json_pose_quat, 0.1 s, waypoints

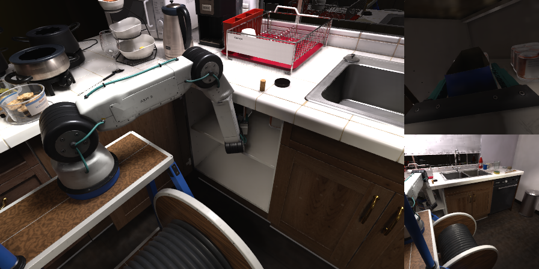R 195 -766 671, 54 -84 0, -84 -54 0, 88. Camera -404 108 1410, 55 -56 -63, -75 -66 -7
{"arm": {"position": [0.195, -0.766, 0.671], "rotation": [0.338, 0.620, -0.340, 0.621], "gripper": 0.088}}

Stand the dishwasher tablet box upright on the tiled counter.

{"arm": {"position": [0.196, -0.766, 0.671], "rotation": [0.338, 0.619, -0.340, 0.621], "gripper": 0.082}}
